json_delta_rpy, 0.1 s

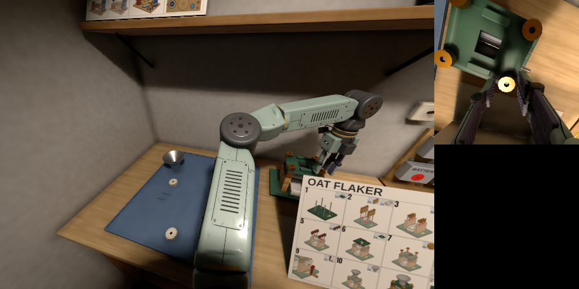R 652 -393 172, 0 0 -100, 12 -99 0, 36. Base. Camera 245 1 550, 83 1 -56, 1 -100 0

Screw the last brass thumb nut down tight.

{"arm": {"rotation": {"roll": 0.0, "pitch": 0.0, "yaw": 8.1}}}
